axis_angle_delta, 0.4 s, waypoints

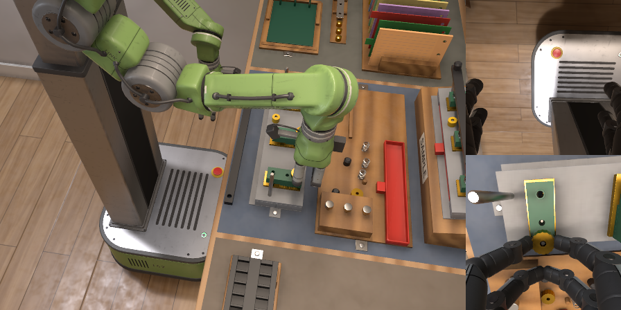R 418 -237 891, -1 0 -100, 4 100 0, 17, tips 19 -17 146, 18 17 146, -18 5 142, -18 -5 143. L 126 179 603, 0 0 -100, 0 -100 0, 126, tips 18 74 147, 18 -74 147, -18 -74 147, -18 74 147. Base. Camera 357 -750 1692, -10 55 -83, 99 17 -1

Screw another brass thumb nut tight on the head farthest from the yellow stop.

right position: -0.2 -0.7 0.1; rotation: 0.00 0.00 -1.00 22.1; gripper: 0.2; thumb: 0.0 2.9 -1.5; index: 0.0 -4.1 -2.5; middle: 0.0 -3.0 -2.0; ring: 0.0 3.0 -2.0
left position: 0.0 0.0 0.0
base: 0.0 0.0 0.0
